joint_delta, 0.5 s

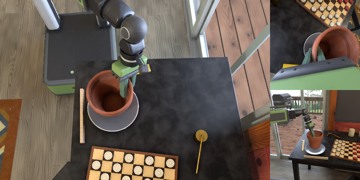R joints -35 42 -19 -78 2, 601 289 116, 36 -14 -92, 51 -80 32, 19. Torso joints 613. Camera 896 287 896, -36 4 -93, 10 100 1

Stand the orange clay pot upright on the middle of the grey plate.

R495501484495504482 T469
